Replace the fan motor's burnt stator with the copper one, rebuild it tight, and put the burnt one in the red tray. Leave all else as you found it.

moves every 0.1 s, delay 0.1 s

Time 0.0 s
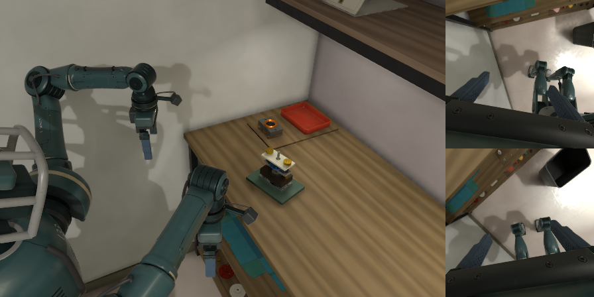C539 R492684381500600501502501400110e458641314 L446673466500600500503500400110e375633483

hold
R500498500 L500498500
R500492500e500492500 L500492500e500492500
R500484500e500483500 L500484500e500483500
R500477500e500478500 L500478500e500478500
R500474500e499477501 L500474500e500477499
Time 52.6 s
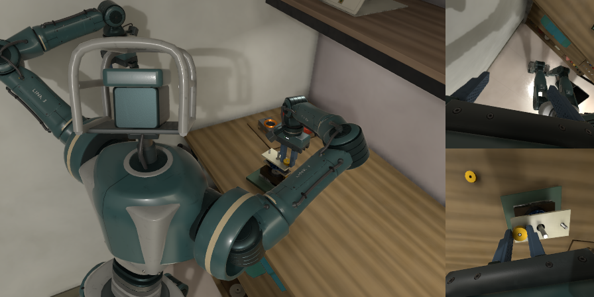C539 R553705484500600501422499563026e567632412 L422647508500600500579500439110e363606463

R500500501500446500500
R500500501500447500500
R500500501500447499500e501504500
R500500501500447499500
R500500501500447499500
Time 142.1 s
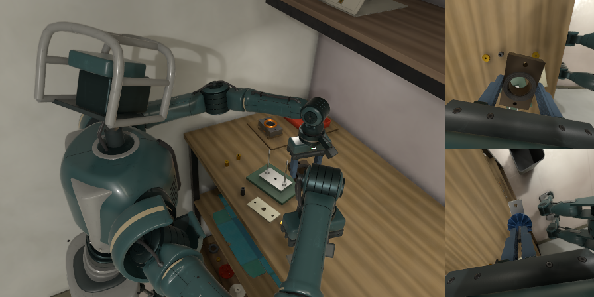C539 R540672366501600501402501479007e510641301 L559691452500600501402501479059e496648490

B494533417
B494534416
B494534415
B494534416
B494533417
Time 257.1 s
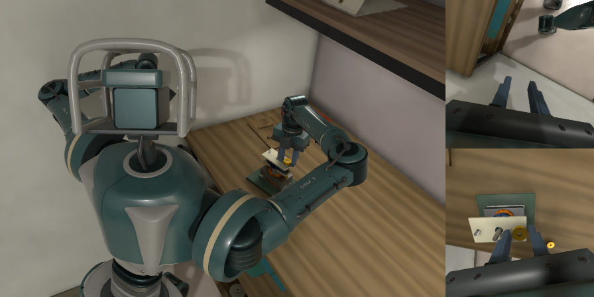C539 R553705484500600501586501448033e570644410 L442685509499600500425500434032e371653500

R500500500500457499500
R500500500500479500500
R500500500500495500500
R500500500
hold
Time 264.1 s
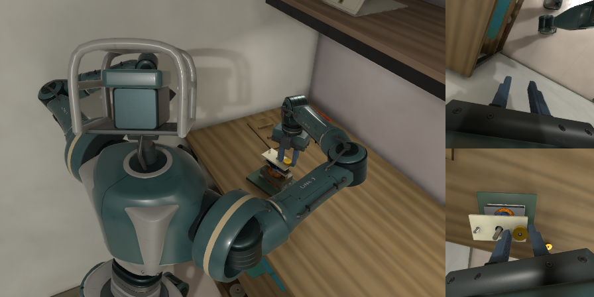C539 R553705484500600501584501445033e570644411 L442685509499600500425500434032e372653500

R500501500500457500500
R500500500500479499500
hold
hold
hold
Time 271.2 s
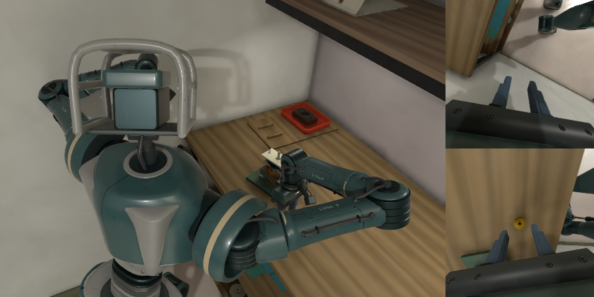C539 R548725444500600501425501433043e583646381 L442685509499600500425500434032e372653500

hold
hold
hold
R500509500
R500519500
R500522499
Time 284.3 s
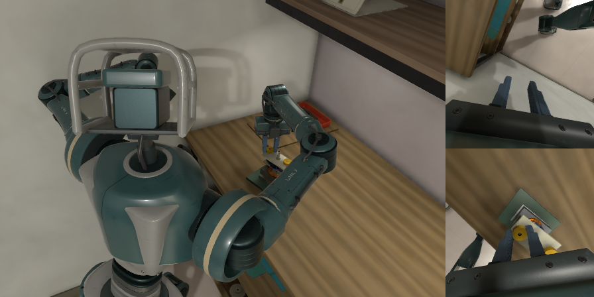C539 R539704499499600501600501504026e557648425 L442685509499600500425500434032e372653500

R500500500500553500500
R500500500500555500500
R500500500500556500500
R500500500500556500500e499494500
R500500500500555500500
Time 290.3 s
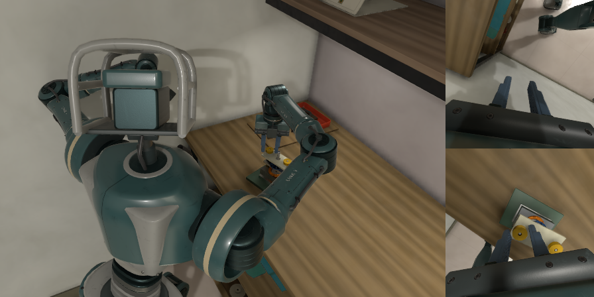C539 R539704499499600501600501495034e557648425 L442685509499600500425500434032e372653500

hold
hold
R499501500500501500487
hold
R500500500
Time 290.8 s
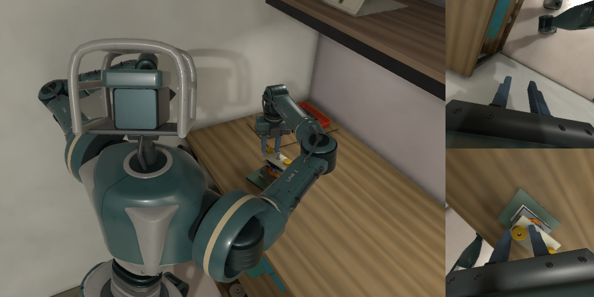C539 R540705499499600501600501506032e557648425 L442685509499600500425500434032e372653500

R500500500500500500492
R500500500500504500500
R500500500500523500500e499495501
R500500500500543500504
R500500500500553500500
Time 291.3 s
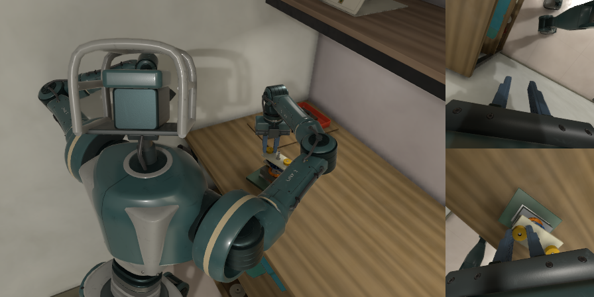C539 R539705499499600501600501499024e557648425 L442685509499600500425500434032e372653500

R500500500500555500500
R500500500500556500500
R500500500500556500500
R500500500500555500500
R500500500500555500500
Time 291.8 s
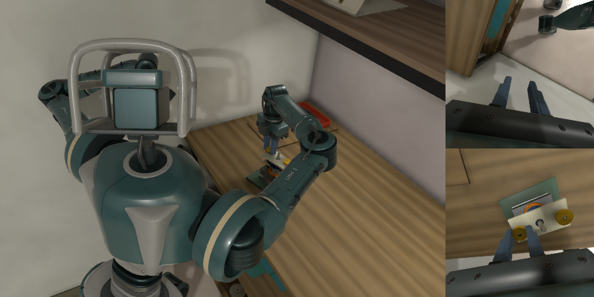C539 R539705499500600501545501411024e557646425 L442685509499600500425500434032e372653500

R500500500500556500500
R500500500500556500500
R500500500500556500500e498493500
R500500500500555501500
R500500500500555501500
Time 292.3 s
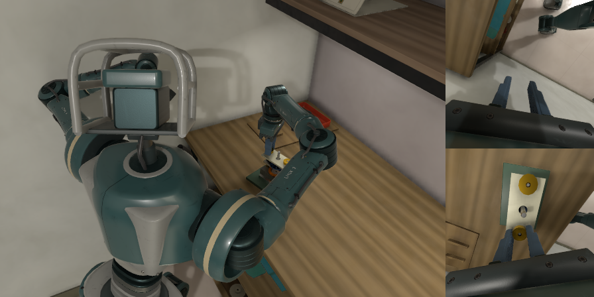C539 R539705499500600501446501416024e556644425 L442685509499600500425500434032e372653500

R500500500500556501500
R500500500500556500500
R500500500500555501500
R500500500500555501500
R500500500500556500500
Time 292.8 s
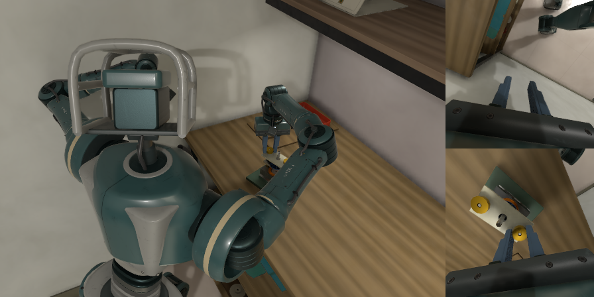C539 R539705499500600501400500504024e556642425 L442685509499600500425500434032e372653500

R500500500500556500500
R500500500500556500500e498493499
R501500500500555500500
R501500500500555500500
R501500500500556500500
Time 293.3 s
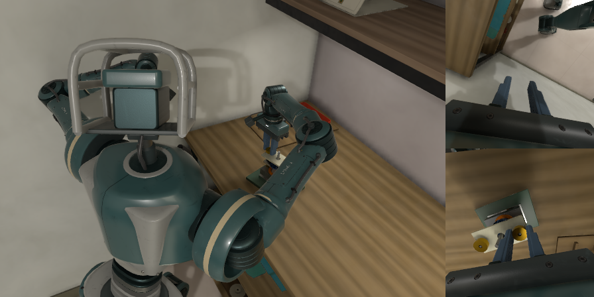C539 R539705499500600501452499588024e554639426 L442685509499600500425500434032e372653500

R501500500500556500500
R501500500500555500500
R501500500500555500500e496491500
R501500500500556500500
R501500500500552500510
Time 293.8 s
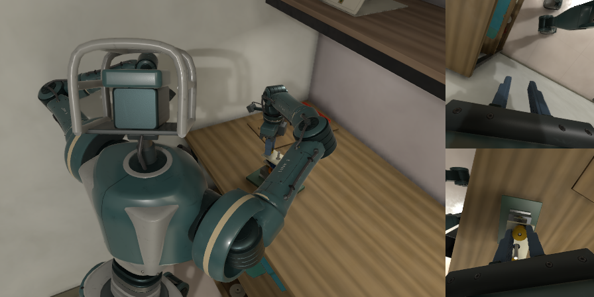C539 R539705499499600501551500586024e553636426 L442685509499600500425500434032e372653500

R501500500500533500509
hold
hold
R499500500500496500500
R499500500500477500500
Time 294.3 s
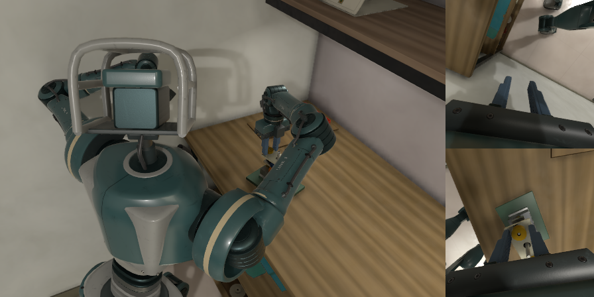C539 R540705499499600501586500550033e552634426 L442685509499600500425500434032e372653500

R500500500500456500500
R500500500500446500500
R500500500500445500500
R500500500500445500500
R500500500501445500500
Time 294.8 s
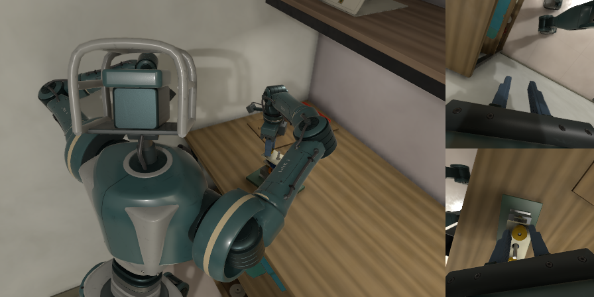C539 R539705499499600501529499596033e553637426 L442685509499600500425500434032e372653500

R500500500500444500500
R500500500500444500500
R500500500500445500500
R500500499500445499500
R500500500500445500500
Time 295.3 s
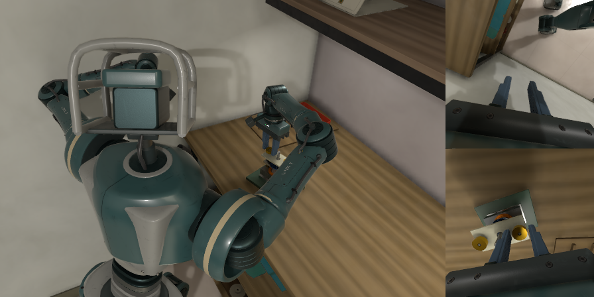C539 R539705499499600501433499574033e555640425 L442685509499600500425500434032e371653500

R500500501500445500500
R500501500500445500500
R500500500500444500500
R500500500501444500500e502502499
R500500500501445500500
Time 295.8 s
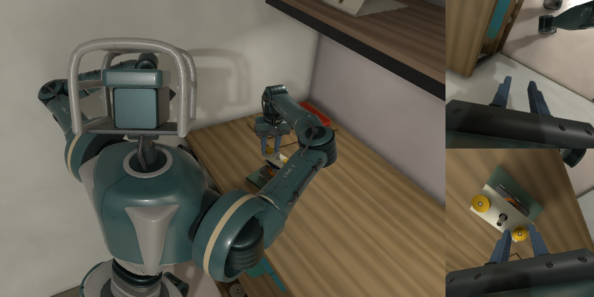C539 R539705499500600501402500480033e556643425 L442685509499600500425500434032e371653500

R500500500500445500500
R500500500500445500500
R500500500500444500500
R500500500500444500500
R500500500500445499500
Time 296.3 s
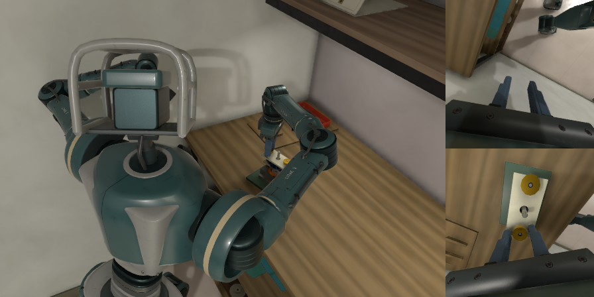C539 R539705499499600501468501405033e557645425 L442685509499600500425500434032e372653500

R500500500500445499500
R500500500500445500500
R500500500500445500500
R500500500500444500500
R500500500500444500500e499499502
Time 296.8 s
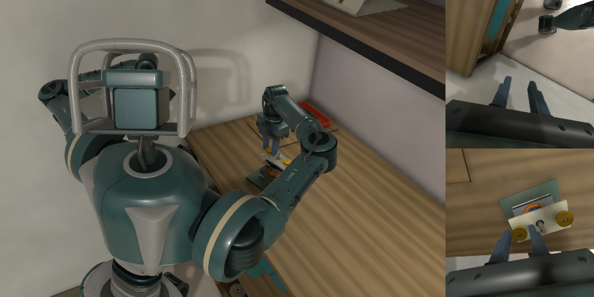C539 R540705499499600502565502424033e557647425 L442685509499600500425500434032e372653500

R500500500500445499500
R499500500500449499500
R500501500500468500500
R500500500500488500500
hold
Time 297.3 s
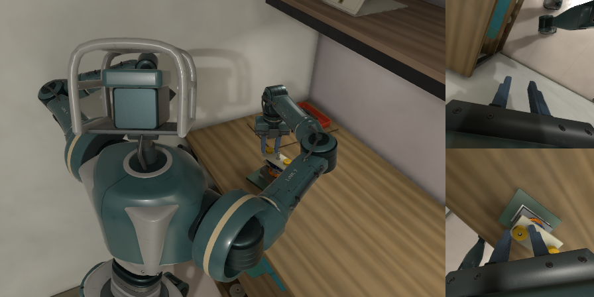C539 R539705499499600501600501503033e557648425 L442685509499600500425500434032e371653500

hold
R500500500500500500487
hold
hold
hold
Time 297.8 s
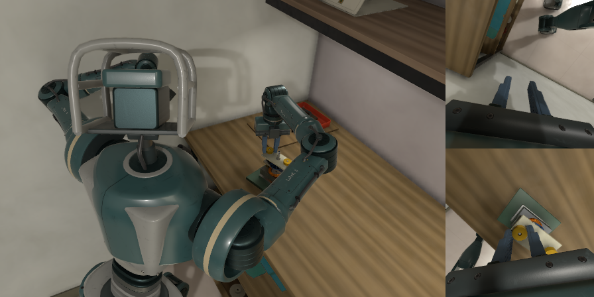C539 R539705499500600501600500505026e557648425 L442685509499600500425500434032e371653500

R500500500500504500492
R500500500500523500500
R500500500500544500500
R500500500500554501500
R500500500500555501500
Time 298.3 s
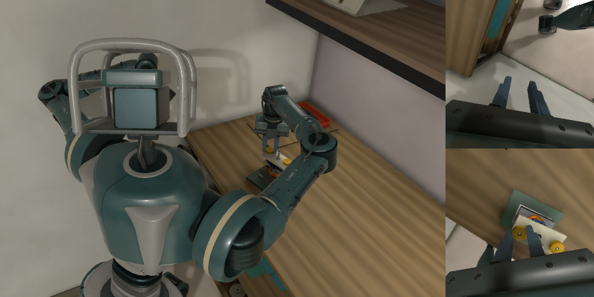C539 R539705499500600501596501472025e557647425 L442685509499600500425500434032e371653500

R500500500500555500500
R500500500500555500500
R500500500500555501500
R500500500500556501500
R500500500500556500500e499494499
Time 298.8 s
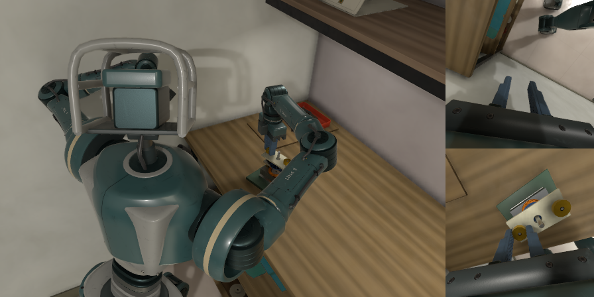C539 R539705499500600501525501403025e557646425 L442685509499600500425500434032e371653500

R500500500500555500500
R500500500500555500500
R500500500500555500500
R500500500500555500500
R500500500500556500500
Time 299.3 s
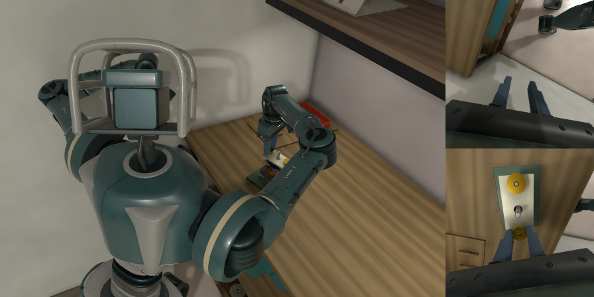C539 R539705499499600501430500429025e556644425 L442685509499600500425500434032e372653500

R500500500500556500500
R500500500500555500500e498493500
R500500500500555500500
R500500500500555500500
R500500500500555500504
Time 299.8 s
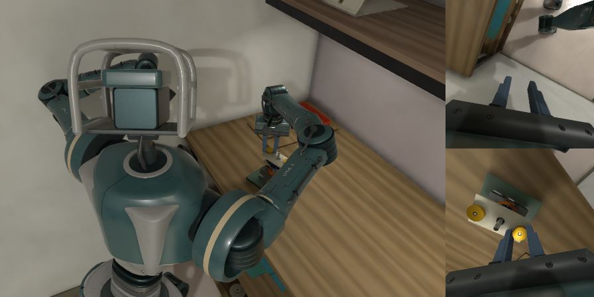C539 R539705499499600501403499524025e555641425 L442685509499600500425500434032e372653500

R500500500500555500500
R500500500500556500500
R500500500500556500500
R500500500500555500500
R500500500500555500500e496491500
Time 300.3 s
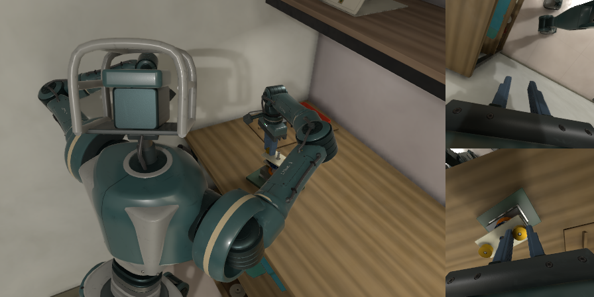C539 R539705499500600501471499596025e555639426 L442685509499600500425500434032e372653500

R500500500500555501500
R500500500500556501500
R500500500500556500500
R500500500500551500510
R500500500500532500509
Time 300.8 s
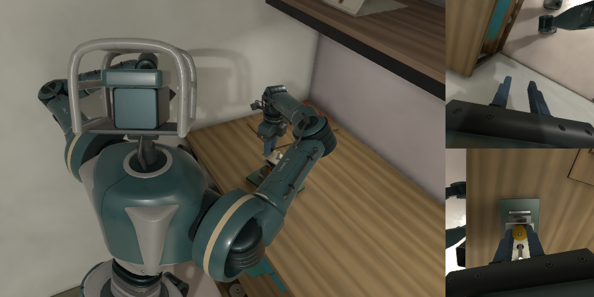C539 R539705499499600501568500574024e553635426 L442685509499600500425500434032e371653500

R500500500500512500500
hold
R501500500500496500500
R501500500500477500500
R500500500500456500500
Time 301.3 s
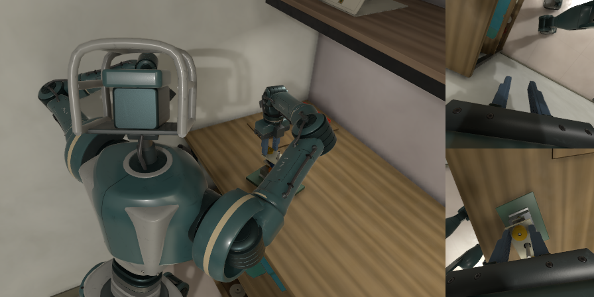C539 R539705499499600501585500553033e552635426 L442685509499600500425500434032e371653500

R500500500500447500500
R500500500500445499500
R500500500500445499500
R500501500500445500500
R500500500500445500500
